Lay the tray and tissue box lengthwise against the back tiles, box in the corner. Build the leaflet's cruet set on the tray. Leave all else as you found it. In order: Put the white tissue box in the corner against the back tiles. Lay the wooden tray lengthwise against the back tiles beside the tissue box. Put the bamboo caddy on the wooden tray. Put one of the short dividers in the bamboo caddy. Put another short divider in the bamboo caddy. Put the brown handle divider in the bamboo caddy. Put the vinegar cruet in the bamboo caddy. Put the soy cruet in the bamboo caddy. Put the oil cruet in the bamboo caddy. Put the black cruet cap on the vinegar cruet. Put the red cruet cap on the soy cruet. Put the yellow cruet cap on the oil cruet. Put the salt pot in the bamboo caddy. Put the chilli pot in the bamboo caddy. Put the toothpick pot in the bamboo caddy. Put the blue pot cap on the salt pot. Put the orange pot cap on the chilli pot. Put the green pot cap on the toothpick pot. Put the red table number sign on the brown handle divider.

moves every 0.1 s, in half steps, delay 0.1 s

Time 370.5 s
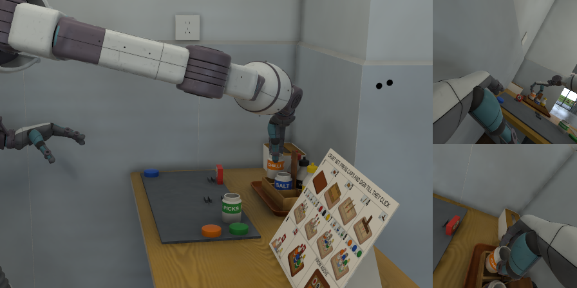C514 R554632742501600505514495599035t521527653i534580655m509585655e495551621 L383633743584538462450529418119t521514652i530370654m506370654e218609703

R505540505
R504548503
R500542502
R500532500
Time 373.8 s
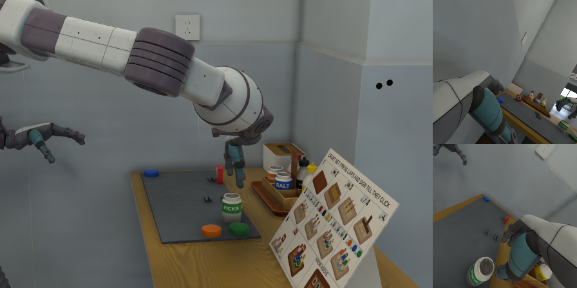C514 R519632677506599515482486597060t521517653i534598655m509598655e473537555 L383632743584538462450529418119t521514652i530370654m506370654e218609704

R492530489
R499516496
hold
hold
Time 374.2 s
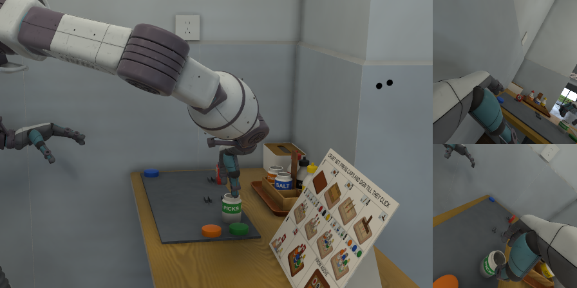C514 R516636672506599515480486597060t521517653i534598655m509598655e472536553 L383633743584538462451529418119t521514652i530370654m506370654e218609703

hold
hold
R502500500
hold
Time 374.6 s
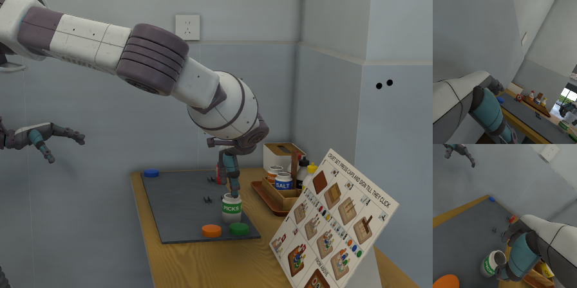C514 R516637672505599515480486597060t521517653i534598655m509598655e472536552 L383632743584538462451529418119t521514652i530370654m506370654e218609703

hold
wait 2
R502516500t500504500i500496500m500496500
R502534500500500498500t500506500i500494500m500494500
R502542500
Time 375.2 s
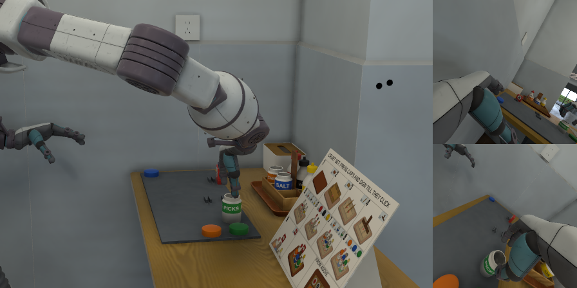C514 R516637672505599515480486597059t521518653i534597655m509598655e472536553 L383632743584538462451529418119t521514652i530370654m506370654e218609703

R502536500t500505500i500494500m500494500
R500522500t500504500i500493500m500494500
R500510500t500504500i500493500m500494500
Rt500499500i500493500m500494500
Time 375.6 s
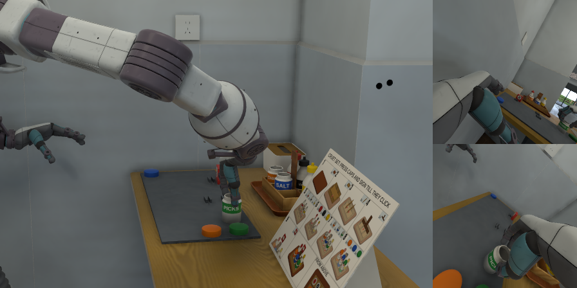C514 R517644672506599515480486597045t521523654i534589655m509590655e473539555 L383633743584538462450529418119t521514652i530370654m506370654e218609703

Ri500493500m500498500
Rt500505499i499497499m500497499
Rt501516497i499495498m500495497
Rt502524495i499493497m499491496
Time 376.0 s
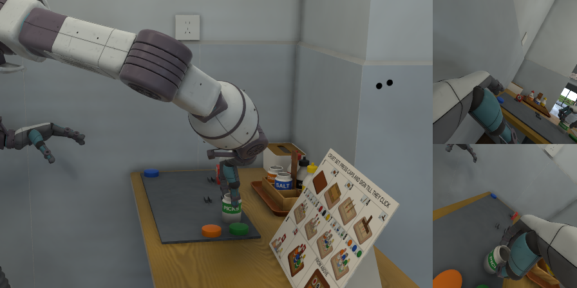C514 R517644672506599515480486597042t521522653i534583655m509586655e473539555 L383633743584538462451529418119t521514652i530370654m506370654e218609703

Rt502524495i499490497
Rm499490497
R500500502
R500498502t502520496m500490497
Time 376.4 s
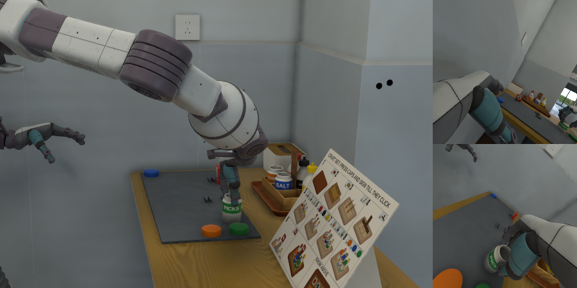C514 R517644672506599515480487597037t521527653i534583654m508585654e473539555 L383632743584538462450529418119t521514652i530370654m506370654e218609703

R501494504t502514498i499493499m500493498
R507474507t502509499i499495499m501495499
R516454513
R543448531t501510499e515494519
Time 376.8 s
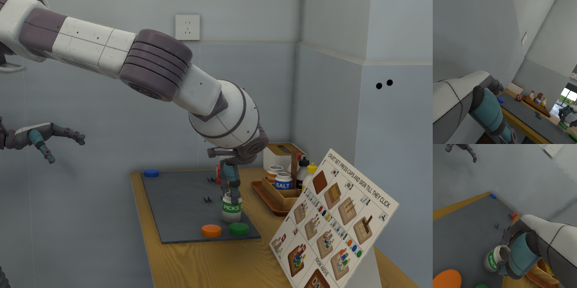C514 R517643672506599515480487597036t521527653i534583655m509585654e473539555 L383633743584538462450529418119t521514652i530370654m506370654e218609703

R569460552t500512498
R592472570
R598480573t501514497i499494499m499494498
R598486571
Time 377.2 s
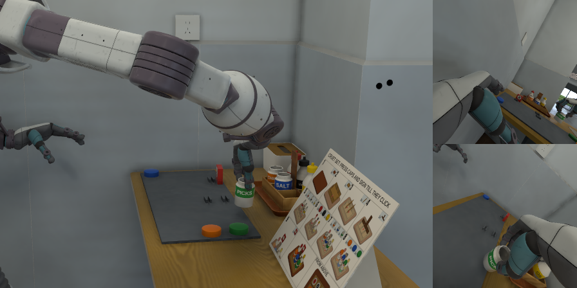C514 R526634679506599516480486597036t521527653i534583654m509585655e478541562 L382632743584538463451529418119t521514652i530370654m506370654e218609703

R596484570t501516496i499493498m499493497e544530592
R594484570e541526598
R590484569t501519496i499489497m500489497e538522600
R577490559e530520588
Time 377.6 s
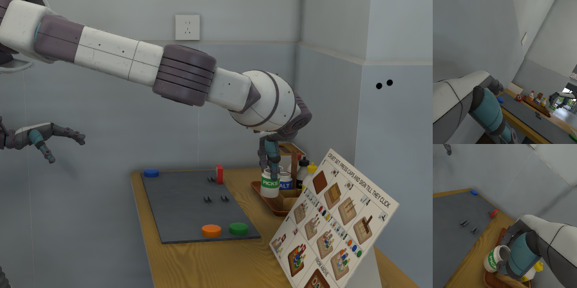C514 R546631694505599516480486597036t521527653i534583655m508585654e487547580 L383632743584538463451529418119t521514652i530370654m506370654e218609703

R561494547t502521496e523514573
R537502524t502522495m500489496
R513510508
R498518498
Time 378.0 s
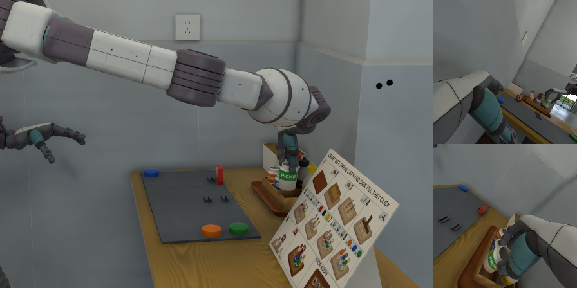C514 R561629705505599516480486597035t521527653i534582654m509584655e491550596 L383632744584538463451529418119t521514652i530370654m506370654e218609703

R498512498
R500506500
R500504500
hold
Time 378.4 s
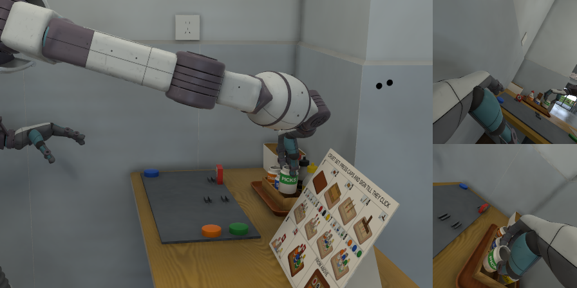C514 R561632705506599515480486597035t521527653i534582654m509584655e491552596 L383632743584538462451529418119t521514652i530370654m506370654e218609704

hold
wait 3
R498500500
hold
hold
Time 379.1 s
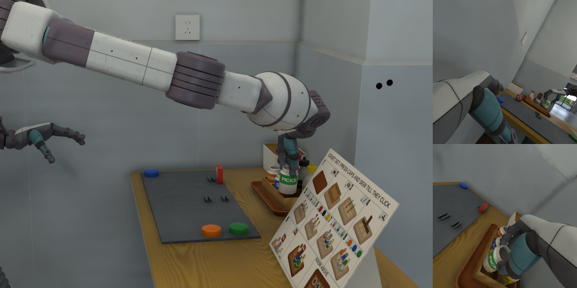C514 R561632705506599515480486597035t521527653i534582654m509584655e491552596 L383633743584538462450529418119t521514652i530370654m506370654e218609704

hold
R512510500
R522522500
R518542501
R508550501
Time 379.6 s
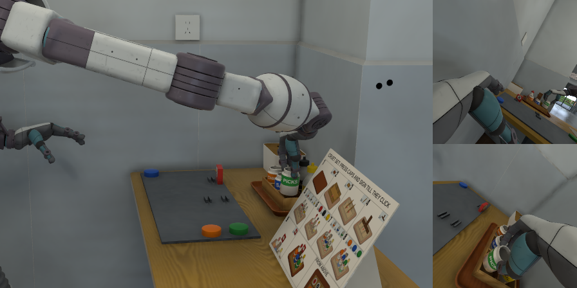C514 R562634705506599515480486597035t521527653i534582654m509584655e491553598 L382633743584538462450529418119t521514652i530370654m506370654e218609704

R500548502
R500532500
R500516500
hold
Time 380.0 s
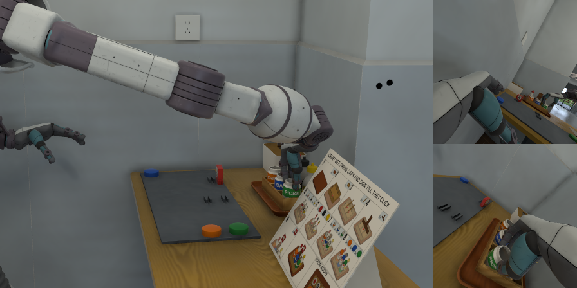C514 R563643705506599515480486597035t521527653i535582654m509584655e491558602 L383633743584538462450529418119t521514652i530370654m506370654e218609704

hold
hold
R500502500t502517497i498492498m499491497
Rt501506499i499497499m500497499
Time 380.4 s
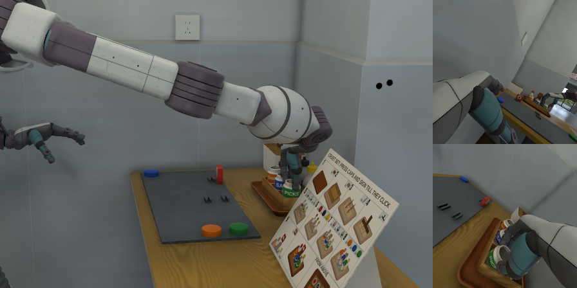C514 R563643705506599515480486597035t521527653i535582654m509584655e491558602 L382633743584538462451529418119t521514652i530370654m506370654e218609704

R500500500t500499500i500501500m500501500
R500496500
R500474502t500499500i500501500m500501500e503480492
R495452505m500501500
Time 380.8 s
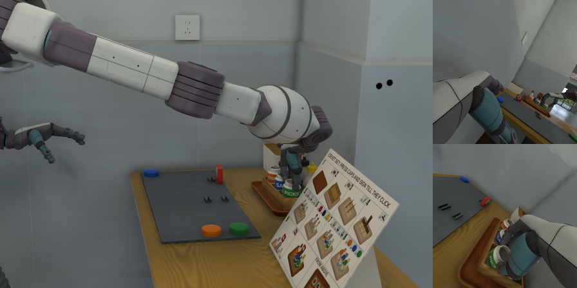C514 R563643705506599515480486597038t521526653i534584655m509586655e491558601 L383633743584538462450529418119t521514652i530370654m506370654e218609704

R468450521500504500500t500497500i500503500m500503500
R433476540498510502500t500494500i500509500m500508500
R407498558497514504500t500492500i500512500m500510500e498478473
R403508563497516504500t500490500i499513500m500511500e501478484
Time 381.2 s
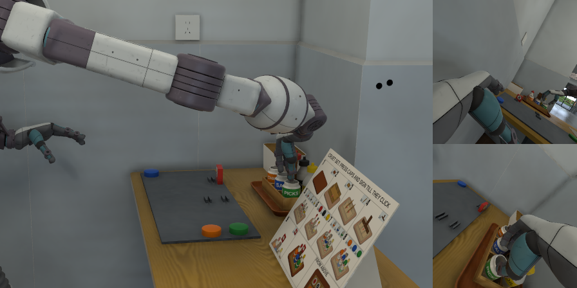C514 R560636708506599515482486597042t521524653i534585655m509587655e491553597 L383632743584538462450529418119t521514652i530370654m506370654e218609704

R400514565497514504500t500491500i499511500m500510500e503480496
R398516566497514504500t500495500
R400514565498516502500t500499500
R398516564497516504500
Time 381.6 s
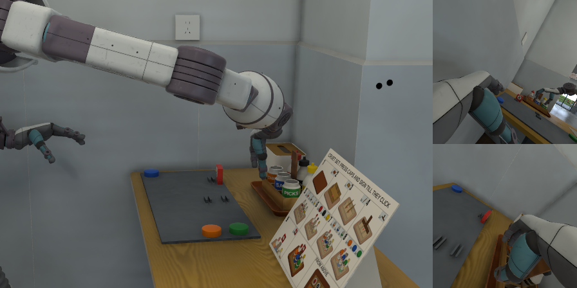C514 R540638720506599512492489599066t521513653i534600655m509600655e491549595 L383632743584538462451529418119t521514652i530370654m506370654e218609704

R398514564497514504500e513482533
R400512567497514504500
R400514567496516501500
R400514567497516504500
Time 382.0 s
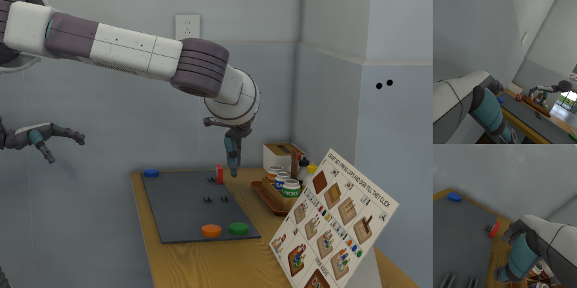C514 R517641734505599509504491600068t521513653i533602655m509602655e494546601 L383633743584538462450529418119t521514652i530370654m506370654e218609703

R400514567497516504500
R400514565497516504500
R400514565498516502500e497546556
R400516565498516502500e496548562
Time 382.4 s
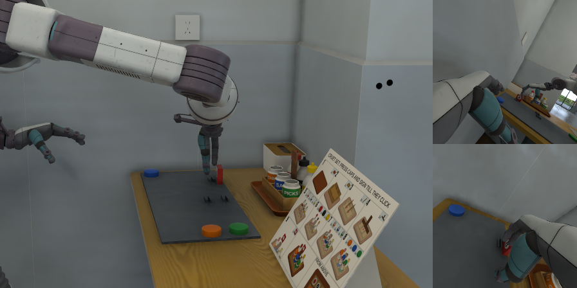C514 R499643746503600506514493599068t521513653i533602655m509602655e494552611 L383633743584538462450529418119t521514652i530370654m506370654e218609703

R400514567498516502500e493548570
R398516566496516501500e488552575
R400512567498516502500e485550581
R398516566498514502500e482550584
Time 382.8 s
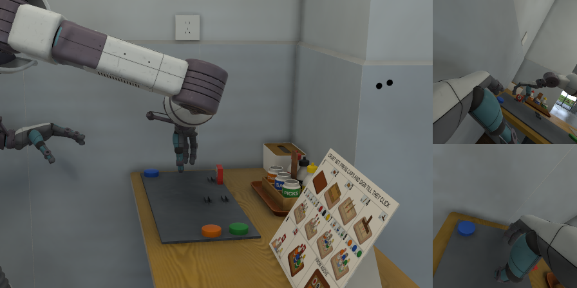C514 R477646760502600503526496597068t521514653i533602655m509603655e493561624 L383632743584538463451529418119t521514652i530370654m506370654e218609704

R401518563498514502500e478550586
R407512562498514502500e474544585
R423510550498512502500e476536571
R444508535498508502500e481526554
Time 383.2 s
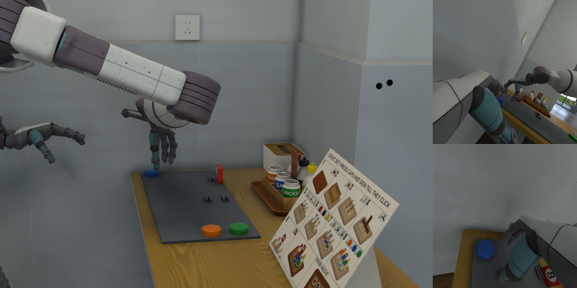C514 R459649771501600501535498594068t521514653i533602655m509603655e488571641 L383632743584538463451529418119t521514652i530370654m506370654e218609704

R471504517
R489502506
R498502502
R498502500500500500500
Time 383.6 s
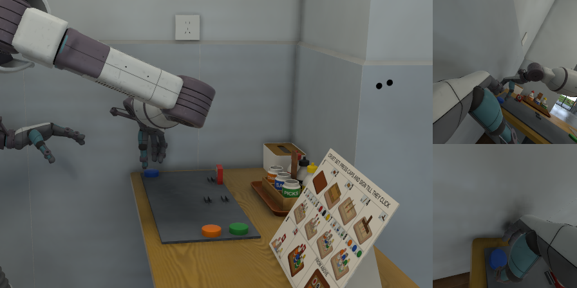C514 R449650777500600500539500592068t521514653i533602655m509603655e485574649 L383632743584538462451529418119t521514652i530370654m506370654e218609704

hold
hold
R500518498t500505500i500497500m500496499
R500534498t500506500i500495500m500494499
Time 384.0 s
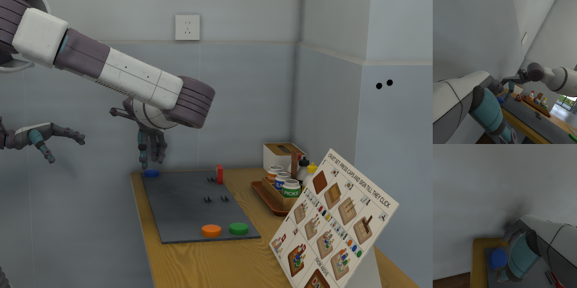C514 R449651777500600500539500592068t521514653i533602655m509603655e485574649 L383633743584538462451529418119t521514652i530370654m506370654e218609704

R498544498
R500534500t500504500i500495500m500495500
R500524498t500504500i500495500m500496500
R498512500i500495500m500496500
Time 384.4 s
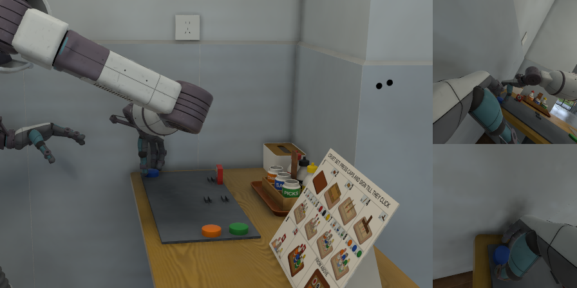C514 R449658777500600500539500592057t521519653i533597655m509597654e484578649 L383633743584538462450529418119t521514652i530370654m506370654e218609704

Rt500504500i500495500m500496500
Rt500504500i500495500m500496500
Rt500504500i500495500m500496500
Rt500499500i500495500m500501500
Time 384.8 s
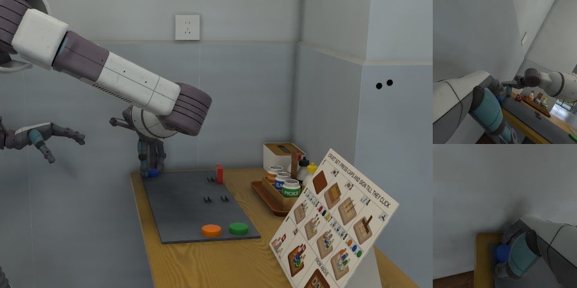C514 R448659777500600500539500592049t521522653i533591655m509592654e483579649 L383632743584538462451529418119t521514652i530370654m506370654e218609704

Ri500495500
Rt500504500i500499500m500499500
Rt501511498i500497499m500495499
R502498498t501517498i499495499m500493499
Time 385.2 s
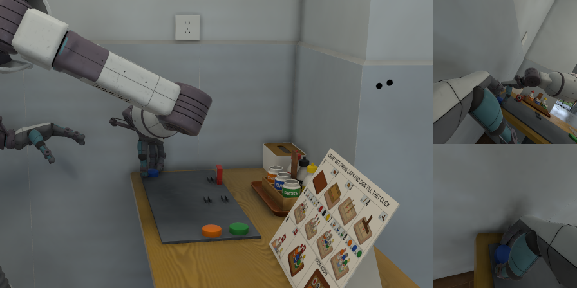C514 R448659777500600500539500592049t521521653i534588655m509593654e483579649 L383633743584538462451529418119t521514652i530370654m506370654e218609704

R507476497i499494498m500493498e511482498
R515454494i499492498m500492498e518468491
R540444480502496500500e526456468
R569454465502490500500t501514497e528452440
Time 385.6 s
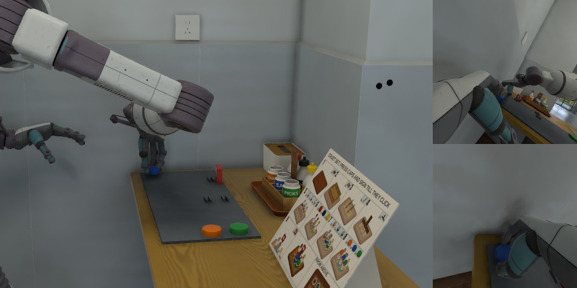C514 R450655777500600500539500592045t521525653i534589654m509591654e485576648 L383633743584538462451529418119t521514652i530370654m506370654e218609703

R591466452504486501500i499493499e531450424
R602476448504486501500e527450419
R604484446504486501500e521452420
R604480448504486501500e516450426
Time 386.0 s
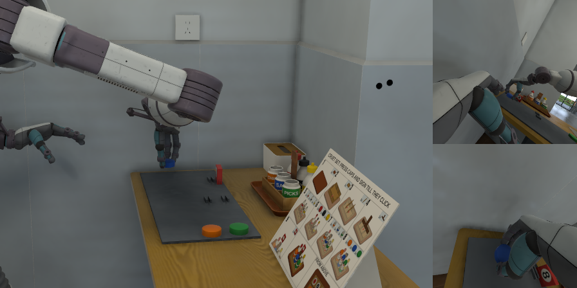C514 R465647768500600503532497595045t521524653i534588654m509591654e491567635 L383633743584538462450529418119t521514652i530370654m506370654e218609703

R603480450504486499500e515448434
R602486446504486501500e512450439
R604482448504486501500e509450445
R604478448504486501500e508450451
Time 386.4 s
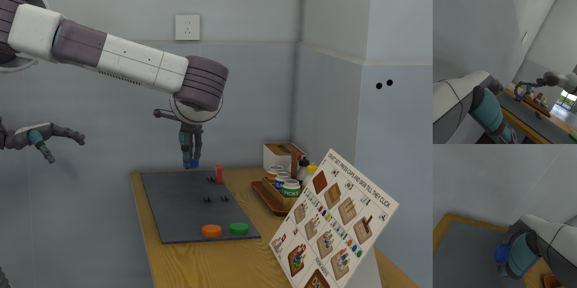C514 R486644758500600506522494597045t521524653i534588654m509591654e494557621 L382633743584538462451529418119t521514652i530370654m506370654e218609704

R602484448504486501500e505456458
R602486446504486499500e503464460
R604478448504486499500
R602482448504486501500
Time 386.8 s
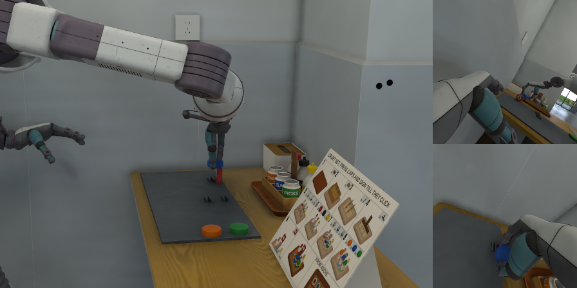C514 R507640748500600509512491599045t521524653i534588654m509591654e495548612 L383632743584538463451529418119t521514652i530370654m506370654e218609704

R601482450504486501500
R601482450504484501500
R600484447504484499500
R602482448504486499500e495518493
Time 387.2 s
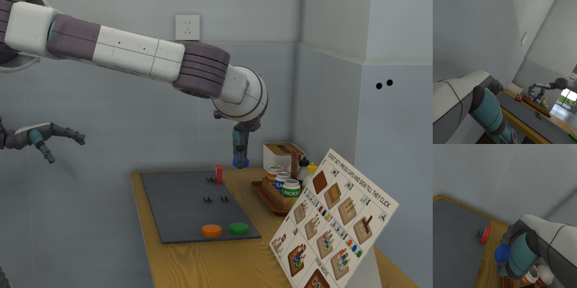C514 R527636738499599512503489599045t521524653i534588654m509591654e494549606 L383632743584538462450529418119t521514652i530370654m506370654e218609704

R601482450504486499500e499514506
R599482453504486499500e501514516
R584488459502488498500
R564490468502492498500
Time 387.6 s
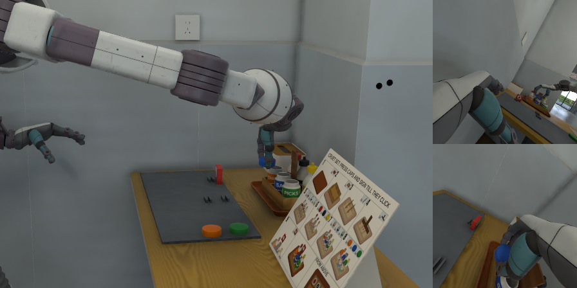C514 R545633729499599515494485599045t521524653i534588654m509591654e493552606 L383633743584538462450529418119t521514652i530370654m506370654e218609703

R535500483
R513512494500498500500
R500516500
R498514500
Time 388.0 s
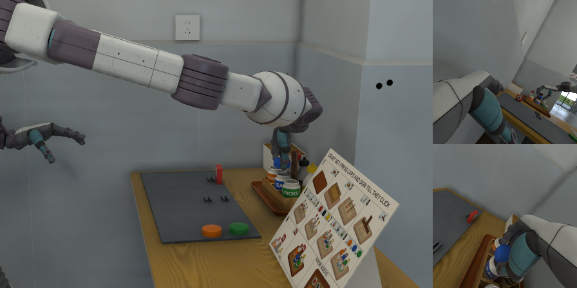C514 R556632724498599516489484598045t521524653i534588654m509591654e493555609 L383632743584538462450529418119t521514652i530370654m506370654e218609703

R500508500498500498500
hold
R500500500
hold
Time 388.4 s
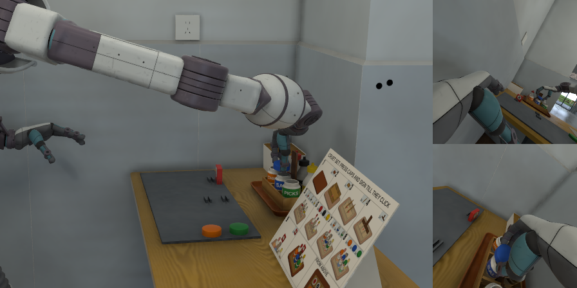C514 R556634724498599515488484598045t521524653i534588654m509591654e493556610 L383633743584538462450529418119t521514652i530370654m506370654e218609703

hold
R509514493
R516526488
R514528490
R506514499
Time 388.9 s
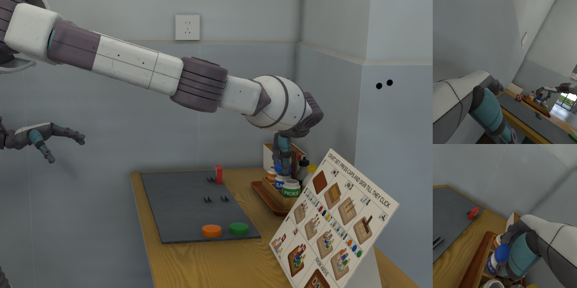C514 R558637723498599515488485598045t521524653i534588654m509591654e493557610 L382633743584538462450529418119t521514652i530370654m506370654e218609703

R501504506
R498504512
R498502512498500500500
R499504506494500499500
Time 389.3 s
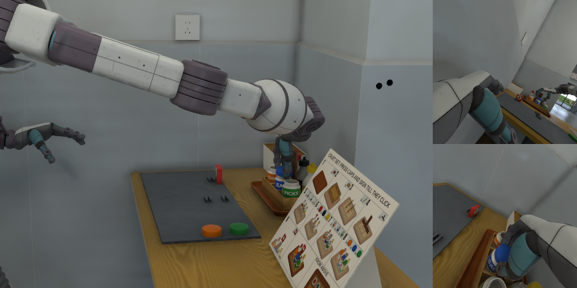C514 R559639724499599515488485598045t521524653i534588654m509591654e493558612 L383632743584538462451529418119t521514652i530370654m506370654e218609703

R499504504488500498500
R499506506482500499500e508478528
R499504506480500499500
R499504504482500499500
